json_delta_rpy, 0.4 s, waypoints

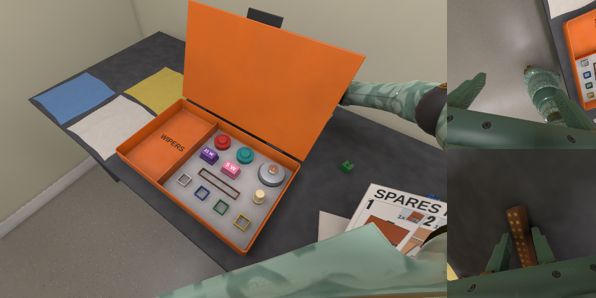R 569 -458 28, 38 21 -90, -78 -45 -44, 33. L 438 364 401, 0 0 -100, 0 -100 0, 110. Base. Head -17 54. Camera 118 -21 618, 56 -17 -81, -29 -96 0

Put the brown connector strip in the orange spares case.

{"right": {"position": {"x": 2.1, "y": 1.0, "z": -3.5}, "rotation": {"roll": 0.0, "pitch": -0.1, "yaw": 0.0}}, "left": {"position": {"x": -0.1, "y": -0.1, "z": 0.1}}, "base": {"forward": 0.2, "left": 0.1, "turn_left": 0.0}, "head": {"pan": 0.1, "tilt": 0.0}}
